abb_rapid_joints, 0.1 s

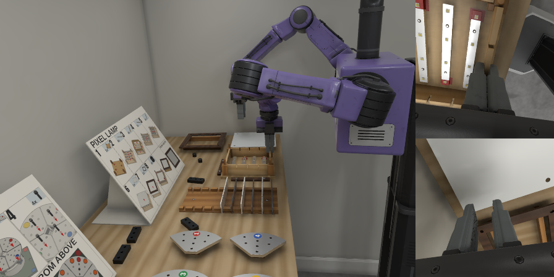R joints 143 19 0 94 -5 -58 18, 531 -341 130, 0 0 -100, 0 100 0, 23. L joints 105 7 71 107 -56 -82 -142, 355 -63 80, 0 -1 -100, -99 -17 0, 5. Torso joints 777. Base. Camera 169 1060 531, 34 -88 -33, -94 -33 -8
T_ROB_R: MoveAbsJ [143.4,19.2,0.4,94.1,-5.1,-57.7,17.5], vmax, fine, tool0;
T_ROB_R: g_MoveTo 23.1;
T_ROB_L: MoveAbsJ [105.4,7.2,70.7,106.6,-56.1,-81.9,-141.8], vmax, fine, tool0;
T_ROB_L: g_MoveTo 5.4;
Set_torso [777.3];
Set_base [0.0,0.0,0.0];

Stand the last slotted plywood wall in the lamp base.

T_ROB_L: MoveAbsJ [105.0,7.0,70.5,106.5,-56.6,-81.6,-141.8], vmax, fine, tool0;
T_ROB_L: g_MoveTo 0.3;
Set_base [0.1,0.0,0.0];
